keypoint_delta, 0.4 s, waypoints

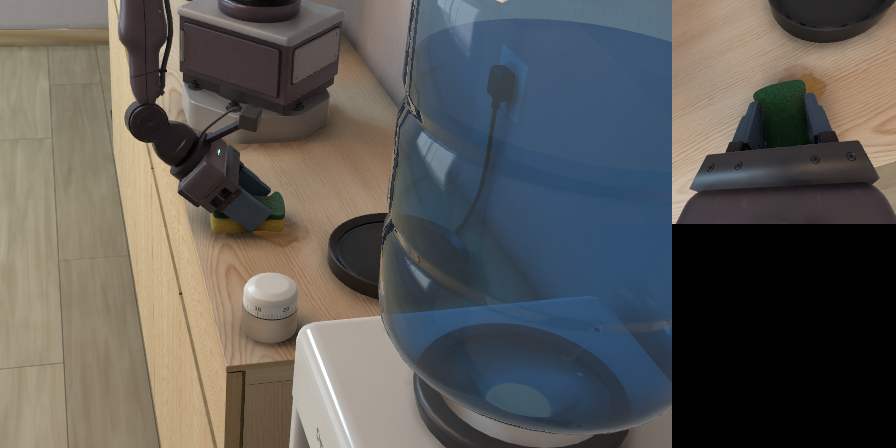R -54 659 1129, 77 64 5, 5 1 -100, 48. Camera 688, 4 52 86, 100 -8 0

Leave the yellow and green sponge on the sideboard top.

R511502440500501493499500502
